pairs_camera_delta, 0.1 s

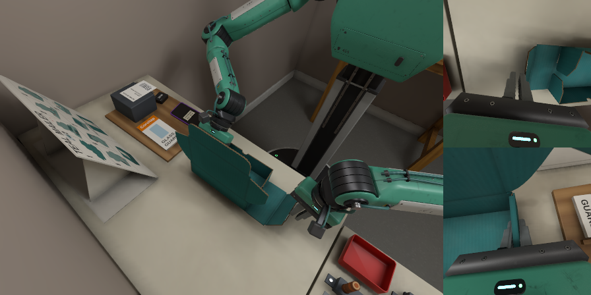R -66 39 745, -46 85 27, -79 -52 31, 10. L 202 177 601, -21 52 82, -69 -68 25, 7. Base. Camera 626, 6 -64 -77

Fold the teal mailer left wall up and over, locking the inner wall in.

R: position x=+0 y=+6 z=+8 rotation rx=-0.2 ry=-0.9 rz=+0.5 grip=-3 | L: position x=+13 y=+11 z=-4 rotation rx=-1.8 ry=+1.5 rz=-1.5 grip=+2 | base forward=+0 left=+0 turn_left=+0.0
